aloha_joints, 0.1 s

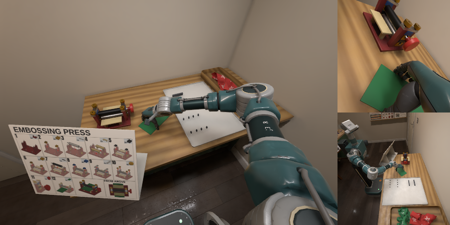R joints 81 40 -106 96 56 -36 39, 584 -52 813, 1 1 -100, 82 57 2, 96, tips 15 -8 124, 21 103 125, 4 104 125, -12 97 122, -27 93 108. Torso joints 672. Base. Head -17 47. Camera 130 -26 1392, 64 -19 -74, -29 -96 0
[1.414, 0.695, -1.848, 1.671, 0.971, -0.636, 0.686, 1.00, 0.015, -0.008, 0.124, 0.021, 0.103, 0.125, 0.004, 0.104, 0.125, -0.012, 0.097, 0.122, -0.027, 0.093, 0.108, 0.672, 0.000, 0.000, 0.000, -0.295, 0.828]

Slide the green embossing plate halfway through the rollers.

[1.437, 0.768, -1.891, 1.749, 1.052, -0.574, 0.531, 0.97, 0.015, -0.006, 0.124, 0.021, 0.101, 0.126, 0.004, 0.103, 0.125, -0.012, 0.096, 0.122, -0.028, 0.097, 0.106, 0.672, 0.000, 0.000, 0.000, -0.296, 0.829]
